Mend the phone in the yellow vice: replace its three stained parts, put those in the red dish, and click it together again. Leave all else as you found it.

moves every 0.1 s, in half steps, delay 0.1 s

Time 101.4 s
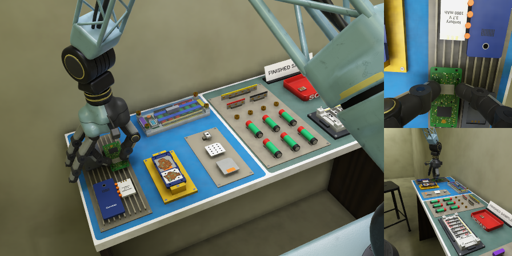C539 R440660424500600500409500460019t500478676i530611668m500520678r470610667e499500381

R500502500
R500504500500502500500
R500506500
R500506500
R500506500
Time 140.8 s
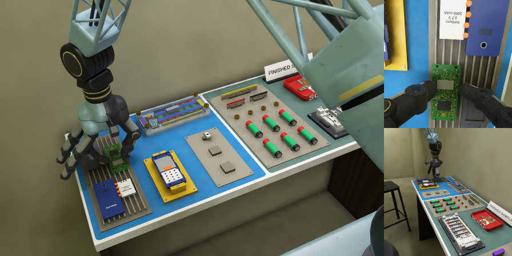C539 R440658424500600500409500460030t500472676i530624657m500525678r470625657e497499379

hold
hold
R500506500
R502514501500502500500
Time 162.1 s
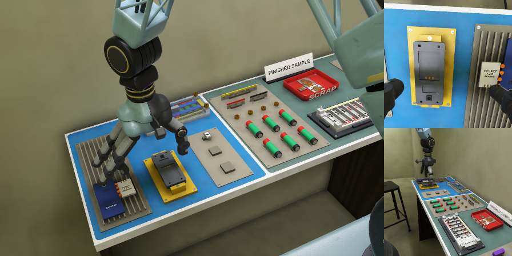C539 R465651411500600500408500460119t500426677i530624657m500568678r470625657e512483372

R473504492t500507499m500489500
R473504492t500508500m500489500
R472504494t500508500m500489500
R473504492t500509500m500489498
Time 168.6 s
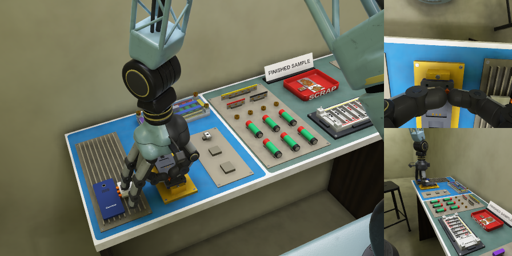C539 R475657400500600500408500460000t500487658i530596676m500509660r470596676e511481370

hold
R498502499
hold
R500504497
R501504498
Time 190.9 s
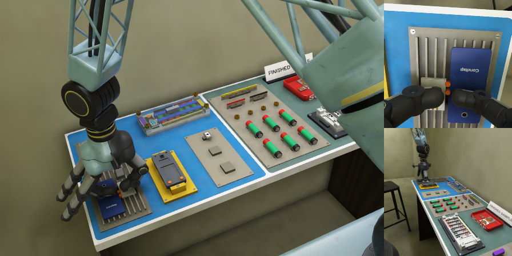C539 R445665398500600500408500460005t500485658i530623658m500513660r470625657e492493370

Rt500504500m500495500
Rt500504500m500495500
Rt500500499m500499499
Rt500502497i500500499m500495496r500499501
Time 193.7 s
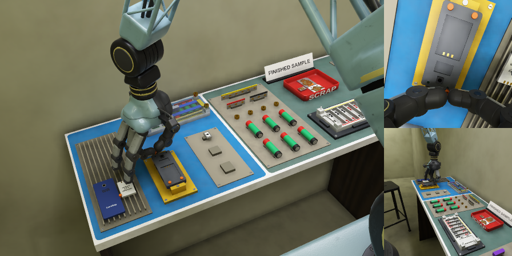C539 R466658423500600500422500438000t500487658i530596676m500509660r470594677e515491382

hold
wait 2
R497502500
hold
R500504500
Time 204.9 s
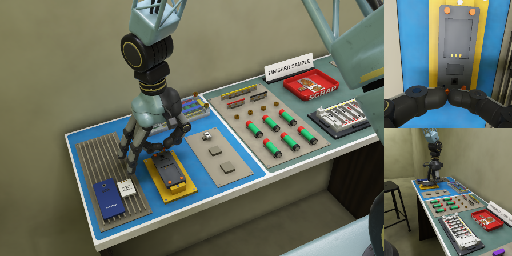C539 R471657426500600500408500460000t500486658i530594677m500509660r470601674e516490382

R503504502
R500502500
hold
hold
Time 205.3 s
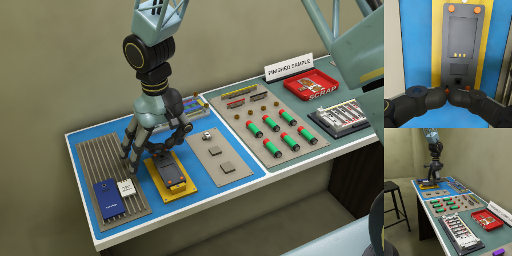C539 R472658427501600500408500460000t500486658i530594677m500509660r470601674e516491382

hold
R501500498
R502502497
R502502497
R501504498
hold
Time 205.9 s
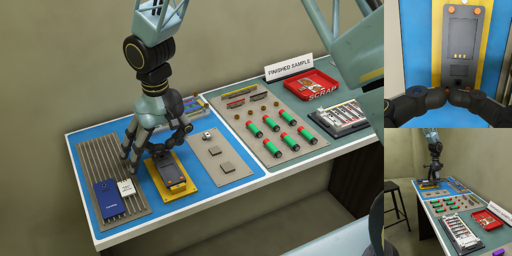C539 R472658426501600500408500460000t500486658i530594677m500509660r470601674e516491382

R500504500
R500504500
hold
hold
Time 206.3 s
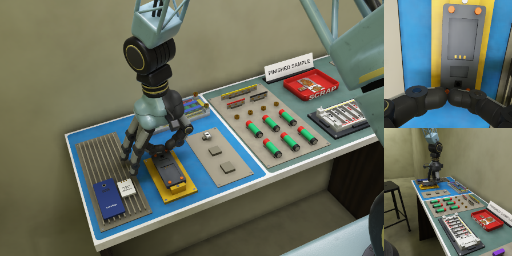C539 R472659426501600500408500460000t500486658i530594677m500509660r470601674e515491383

R500500500
hold
hold
R500502500
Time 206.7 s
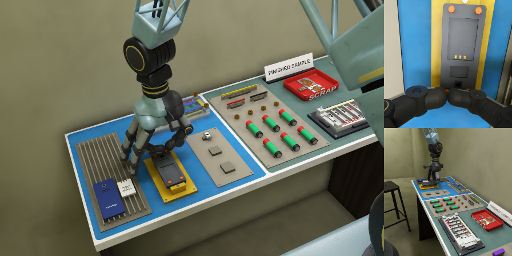C539 R472659426501600500408500460000t500486658i530594677m500509660r470601674e515491383

R500504500
R500506500
hold
R500504500
hold
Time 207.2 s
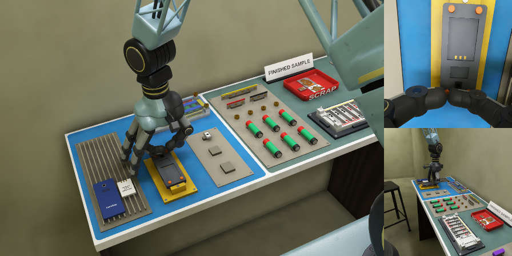C539 R472660426501600500408500460000t500486658i530594677m500509660r470601674e515492383

hold
R500504500t500509494i500502499m500487492
R500506500t500514491i500503498m500479486r500500499
R500512500t500516489i500502499m500475483
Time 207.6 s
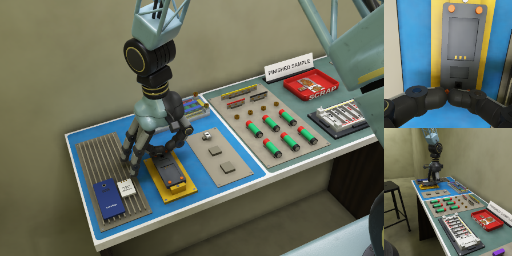C539 R472660426501600500408500460000t500486658i530594677m500509660r470601674e515492383

R500516500t500517489r500498501e487508500
Ri500499501r500495502e487506500
Rt500517488
R500504500
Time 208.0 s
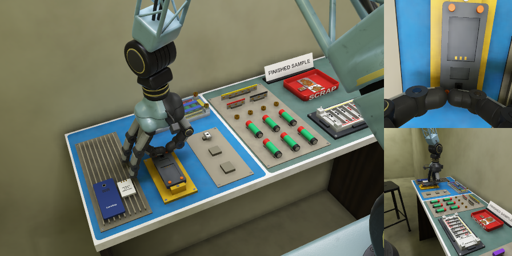C539 R472661426500600500408500460000t500487658i530596676m500509660r470598675e514492383

R500500500
R500498500
hold
hold
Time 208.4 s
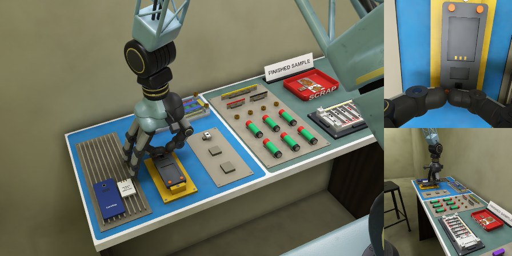C539 R472660426500600500408500460000t500486658i530595676m500509660r470595676e514492383

Rt500509494m500486492
Rt500500499m500499500
Rt500499500m500501500
Rt500499500
Rt500498500m500502500
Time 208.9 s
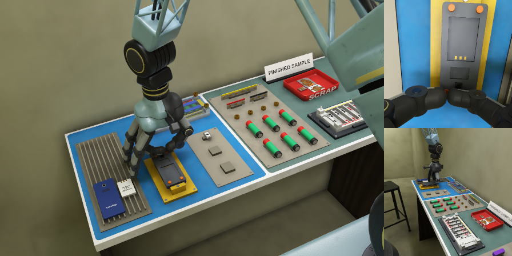C539 R472660426501600500408500460000t500486658i530595676m500509660r470595676e514492383

Rt500497500i500510495m500504500r500510495
Rt500494500i500517491m500507500r500517491
Rt500496500i500518489r500517490
Ri500513491r500516489
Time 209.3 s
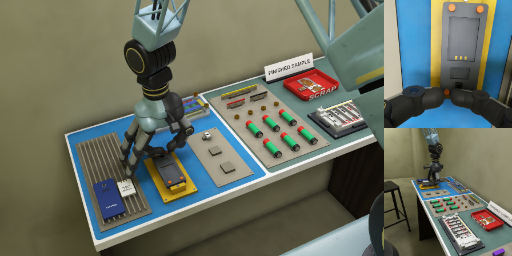C539 R472660426501600500408500460009t500482658i530608670m500514660r470607670e514492383

Ri500510492r500513491
Ri500510492r500509493
Rr500506495
Ri500504496
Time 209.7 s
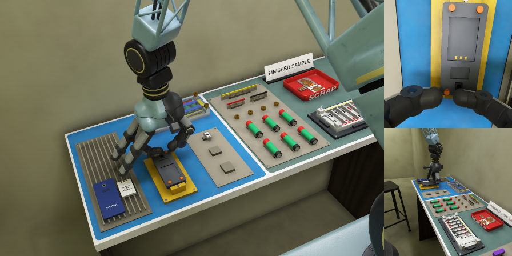C539 R472660426501600500408500460012t500481658i530622659m500516660r470622660e514492383

Rr500505496
Ri500502498
R500496500r500503497
R501488498r500501499
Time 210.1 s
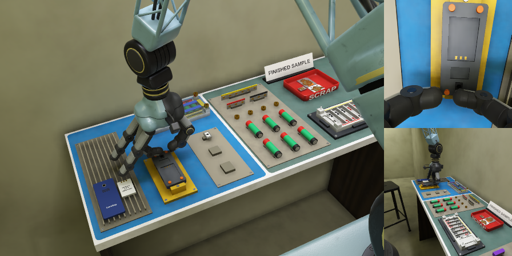C539 R472660426501600500408500460013t500481658i530621660m500516660r470624657e514492383

R501476498
R500462500
R500456500
R500460500
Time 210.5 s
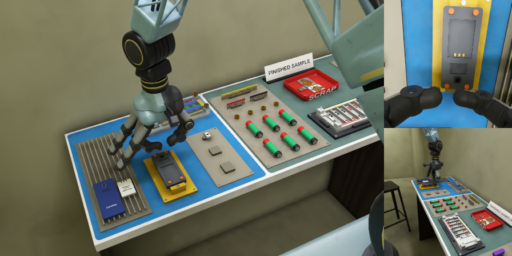C539 R472654426500600500408500460013t500481658i530623659m500517660r470625657e516489381

R500472500500500500500
R500488500
hold
hold
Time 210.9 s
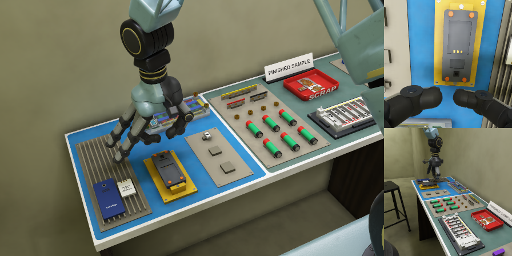C539 R472650426500600500408500460013t500481658i530623659m500517660r470625657e518485378

hold
Rt500498503m500503503
Rt500483514m500518513
Rt500459521m500545520
Rt500441516m500559515
Rt500447505m500552503
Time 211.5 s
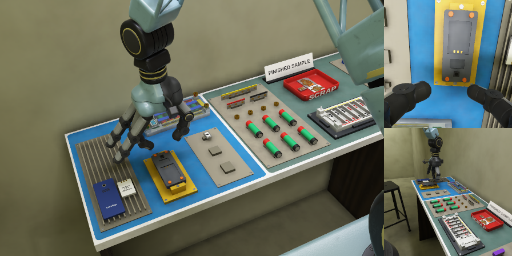C539 R472650426500600500408500460069t500455677i530623659m500548679r470625657e518485378

Rt500463497m500531497
Rt500481495
hold
hold
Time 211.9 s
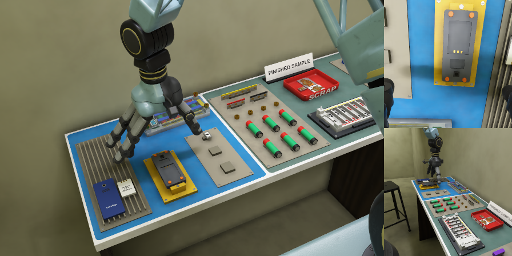C539 R472650426500600500408500460152t500410677i530623659m500590678r470625657e518485378

R505498504500486500500t500502499i500502498m500497500
R508500506500472500500t500506500m500493500
R514500511500466500500t500508500m500491500
R518500513500466500500t500509500i500502498m500490500
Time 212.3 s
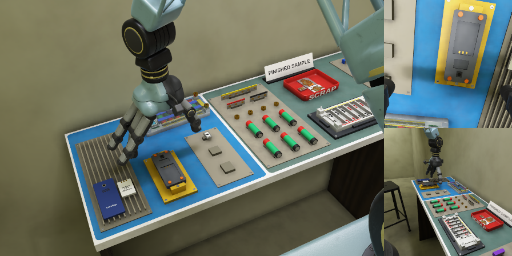C539 R473650427500600500414500448148t500413676i530622659m500585679r470625657e520485379

R522500514500466500500t500510499m500490499
R525502516500466500500t500508499m500490499
R524502518500468500500t500507499m500490499
R526500519500468500500t500506500m500490500
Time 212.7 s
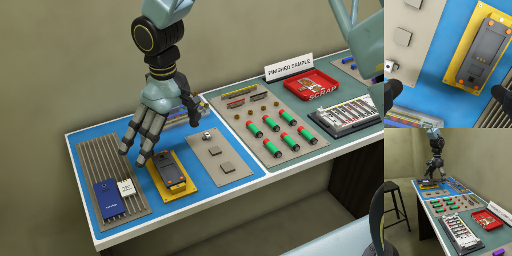C539 R478650430500600500430500429124t500424676i530622660m500571678r470625657e526486382

R525500516500466500500t500507500m500489500
R527502518500466500500t500508500m500489500
R526502519500468500500t500508500m500489500
R526502519500468500500t500509500m500489500
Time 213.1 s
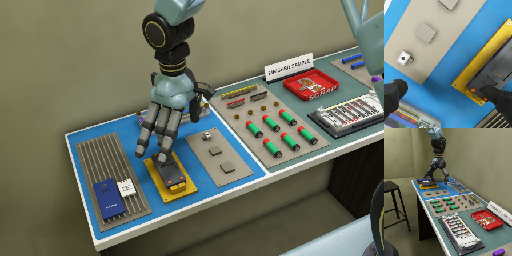C539 R483650434500600500449500414103t500432676i530622660m500558678r470625657e533488386

R524500518500466500500t500509500m500489500
R524500518500466500500t500509500m500488500
R526500519500466500500t500509500m500488500
R526502519500468500500t500509500m500488500
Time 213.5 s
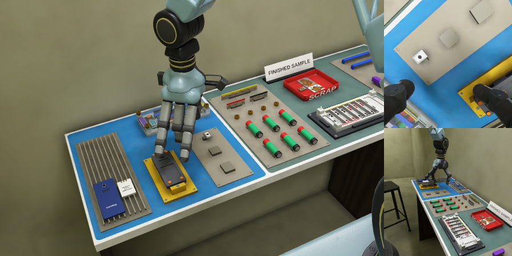C539 R488650438500600500472500404080t500441676i530622660m500544678r470625657e540489389

R526502519500468500500t500509500m500489500
R524502518500466500500t500509500m500489500
R524502518500466500500t500510500m500489500
R524504518500468500500t500511500m500489500
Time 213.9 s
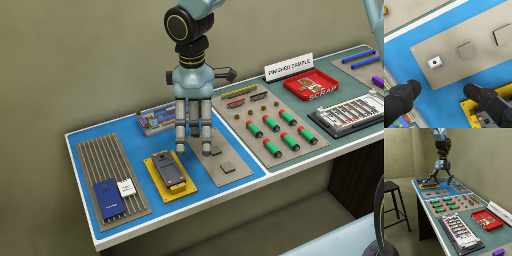C539 R493650442500600500496500400056t500451676i530622660m500530678r470625657e547491392

R525508516500468500500t500512500m500488500
R524512515500466500500t500512500m500494500
R516518512500466500500t500512500m500495500
R511522508500468500500t500512500m500497500
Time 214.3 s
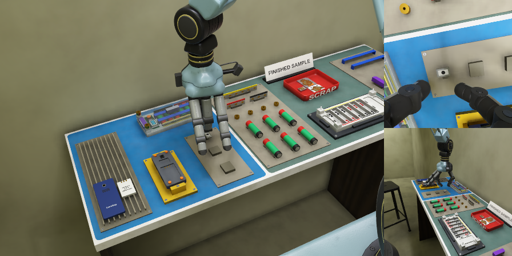C539 R498652445500600500521500402031t500465676i530622660m500519678r470625657e554495395

R505520504500472500500t500512500m500497500
R503514502500478500500t500512500
R502508501t500506498i500502498m500489497r500497502
R500506500t500501500i500503497m500499500r500499500
